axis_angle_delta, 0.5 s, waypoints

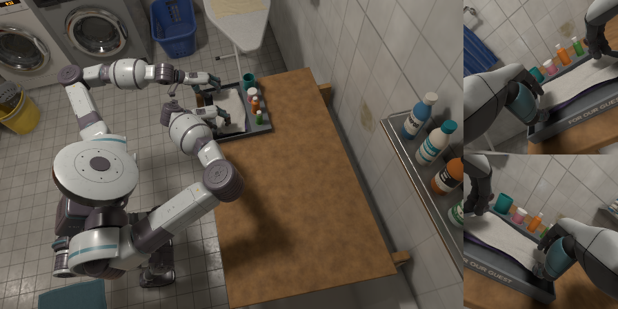R 598 351 68, 38 -1 -92, 92 0 38, 41, tips 22 26 153, 30 88 155, 6 87 154. L 589 550 67, 36 1 -93, -93 1 -36, 41, tips 21 -27 153, 30 -89 155, 6 -89 154. Base. Camera 634 -537 1268, -1 51 -86, 98 -18 -12

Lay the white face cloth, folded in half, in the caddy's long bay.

right position: 1.4 -0.1 7.1; rotation: 0.01 1.00 0.00 10.9; gripper: 4.5; thumb: -0.1 -0.1 0.0; index: 0.0 0.3 0.0; middle: 0.0 0.4 0.0
left position: 1.8 0.0 7.1; rotation: 0.02 1.00 0.00 10.8; gripper: 4.6; thumb: 0.0 0.2 0.0; index: 0.0 -0.1 0.0; middle: 0.0 -0.2 0.0
base: 0.0 0.0 0.0
